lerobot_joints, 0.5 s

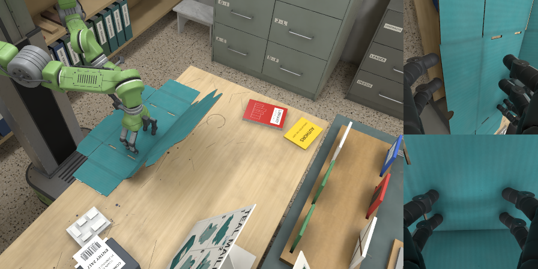R joints -19 9 59 28 39 -116 -32, 558 -35 17, 2 0 -100, 1 100 0, 78, tips 18 -47 147, 18 47 146, -18 48 146, -18 -48 146. L joints -33 -32 11 128 2 -85 -122, 403 96 27, 67 0 -74, 74 -1 67, 80, tips 19 48 147, 18 -48 147, -18 -48 147, -18 48 147. Torso joints 743. Base. Camera 1109 -557 934, -32 55 -77, 85 52 1
{"right_j1.pos": -18.6, "right_j2.pos": 8.9, "right_j3.pos": 59.1, "right_j4.pos": 27.6, "right_j5.pos": 38.9, "right_j6.pos": -116.5, "right_j7.pos": -31.9, "right_grip.pos": 62, "right_thumb_x.pos": 18.0, "right_thumb_y.pos": -47.2, "right_thumb_z.pos": 146.5, "right_index_x.pos": 18.4, "right_index_y.pos": 46.9, "right_index_z.pos": 146.0, "right_middle_x.pos": -18.4, "right_middle_y.pos": 47.6, "right_middle_z.pos": 146.4, "right_ring_x.pos": -18.4, "right_ring_y.pos": -47.8, "right_ring_z.pos": 146.4, "left_j1.pos": -33.3, "left_j2.pos": -31.9, "left_j3.pos": 10.7, "left_j4.pos": 128.5, "left_j5.pos": 1.9, "left_j6.pos": -85.0, "left_j7.pos": -122.3, "left_grip.pos": 63, "left_thumb_x.pos": 18.7, "left_thumb_y.pos": 47.9, "left_thumb_z.pos": 146.8, "left_index_x.pos": 18.4, "left_index_y.pos": -47.7, "left_index_z.pos": 146.5, "left_middle_x.pos": -18.4, "left_middle_y.pos": -47.5, "left_middle_z.pos": 146.7, "left_ring_x.pos": -18.4, "left_ring_y.pos": 47.9, "left_ring_z.pos": 146.7, "t1.pos": 742.8, "forward.pos": 0.0, "left.pos": 0.0, "turn_left.pos": 0.0}

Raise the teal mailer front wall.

{"right_j1.pos": -18.4, "right_j2.pos": 9.2, "right_j3.pos": 57.4, "right_j4.pos": 27.4, "right_j5.pos": 38.3, "right_j6.pos": -115.1, "right_j7.pos": -32.7, "right_grip.pos": 62, "right_thumb_x.pos": 18.7, "right_thumb_y.pos": -47.1, "right_thumb_z.pos": 146.7, "right_index_x.pos": 18.4, "right_index_y.pos": 46.8, "right_index_z.pos": 148.0, "right_middle_x.pos": -18.4, "right_middle_y.pos": 46.6, "right_middle_z.pos": 146.4, "right_ring_x.pos": -18.4, "right_ring_y.pos": -45.7, "right_ring_z.pos": 147.4, "left_j1.pos": -20.8, "left_j2.pos": -15.4, "left_j3.pos": 28.5, "left_j4.pos": 113.1, "left_j5.pos": 39.4, "left_j6.pos": -131.5, "left_j7.pos": -115.0, "left_grip.pos": 55, "left_thumb_x.pos": 18.7, "left_thumb_y.pos": 48.0, "left_thumb_z.pos": 146.8, "left_index_x.pos": 18.4, "left_index_y.pos": -48.0, "left_index_z.pos": 146.5, "left_middle_x.pos": -18.4, "left_middle_y.pos": -47.8, "left_middle_z.pos": 146.7, "left_ring_x.pos": -18.4, "left_ring_y.pos": 48.2, "left_ring_z.pos": 146.7, "t1.pos": 742.1, "forward.pos": 0.0, "left.pos": -0.1, "turn_left.pos": 0.0}
